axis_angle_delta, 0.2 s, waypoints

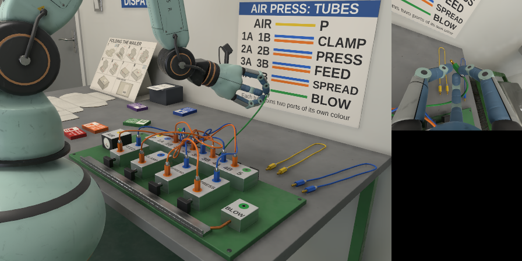R 475 -251 197, 75 -55 -37, -57 -82 7, 11, tips 0 -17 147, 9 7 145, -10 5 145. Base. Camera -350 -575 406, 79 51 -34, 54 -84 0

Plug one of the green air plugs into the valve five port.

position: -0.9 -0.4 0.0; rotation: -0.57 0.37 0.73 8.9; gripper: 0.0; thumb: 0.0 0.0 0.0; index: -1.0 -0.2 -0.5; middle: 1.1 -0.1 -0.5
base: 0.0 0.0 0.0
